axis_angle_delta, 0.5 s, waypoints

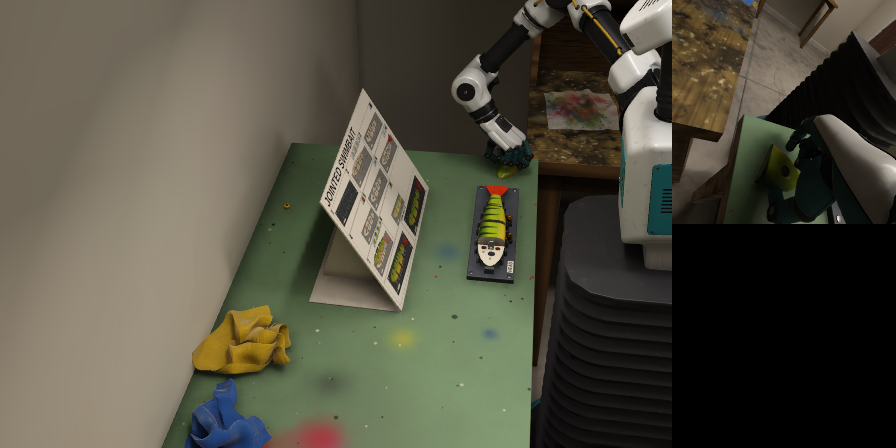R 300 -391 15, 0 0 -100, -93 36 0, 31, tips 15 15 114, 15 78 115, 6 43 73, -10 40 65, -22 39 59. Base. Camera 306 1349 1226, 19 -76 -63, -98 -20 -5

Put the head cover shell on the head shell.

position: -0.1 0.0 -1.8; rotation: 0.34 -0.90 -0.29 0.1; gripper: 3.7; thumb: 0.0 -0.4 0.0; index: 0.0 0.5 -0.1; middle: 0.0 0.0 0.1; ring: 0.0 0.0 0.1; little: 0.0 0.0 0.1
base: 0.0 0.0 0.0
